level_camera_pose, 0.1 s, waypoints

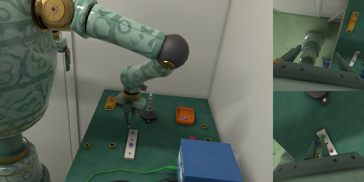R 6 613 844, -1 100 1, 93 2 -37, 17. L -323 436 979, 0 100 0, 98 0 -20, 110. Base. Camera 673, 3 48 88, 100 -6 0
R501653461499600501593502463017 L419609495500600500598500480110 B500500500

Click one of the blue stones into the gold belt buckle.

R495652478499600501593501463000
